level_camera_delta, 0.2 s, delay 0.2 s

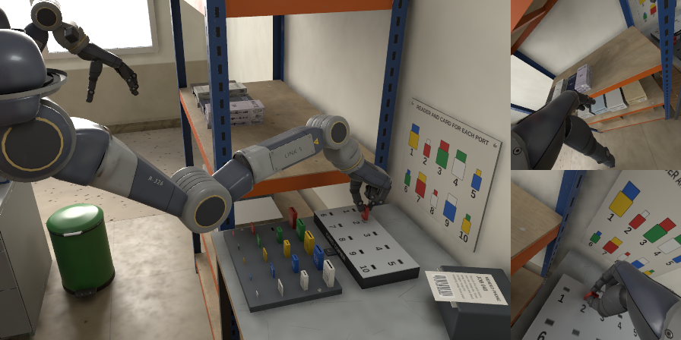R 246 527 869, 0 100 5, 98 -1 19, 0, tips 16 36 124, 17 55 126, 6 45 63, -10 43 56, -22 42 50. L -376 324 1112, 0 100 0, -85 0 -52, 96, tips 15 12 123, 21 -106 124, 4 -106 125, -13 -107 122, -28 -104 102. Base. Camera 583, -1 44 90, 100 2 0

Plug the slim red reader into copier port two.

R500506500t502511497i502489496m500500501r500500500l500500500 L500500500500500500500 B500500500
